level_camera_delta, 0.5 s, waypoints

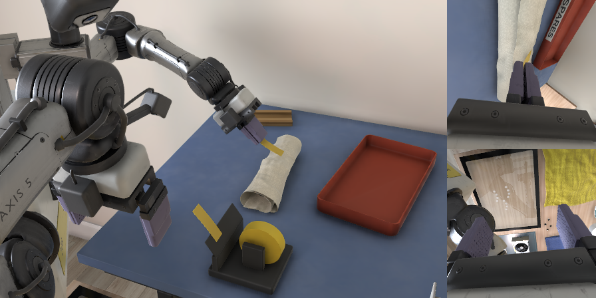R -132 367 452, 8 98 19, 92 0 -40, 94. L 61 581 994, 64 71 -29, 65 -71 -28, 2. Base. Camera 669, -2 53 85, 100 3 0

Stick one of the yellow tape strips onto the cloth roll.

R500500500 L496541501510500522499 B500500500
